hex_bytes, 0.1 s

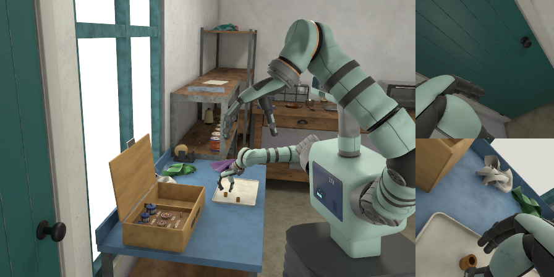R 106 715 1584, 0 100 0, -87 1 49, 32, tips 13 17 104, 18 62 105, 3 61 105. L 91 190 695, 0 100 0, 98 0 19, 81, tips 13 10 103, 18 -89 104, 3 -90 105. Base. Camera 758, 1 28 96, 100 -3 0

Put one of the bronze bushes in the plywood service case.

7FF80183A8008008009C4800800800800800800800800800800800800800800800000800800800800800800800800800800800800
